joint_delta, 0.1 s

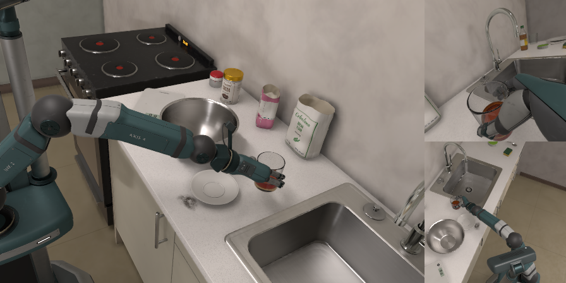R joints -60 33 77 6 68, 419 685 101, -17 81 -56, 98 21 0, 67, tips 14 8 126, 21 90 127, 4 91 126. Torso joints 460. Camera 919 13 797, -60 53 -60, 59 80 11

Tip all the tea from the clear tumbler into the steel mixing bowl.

R491481509508494485t504532496i499480500m500493500
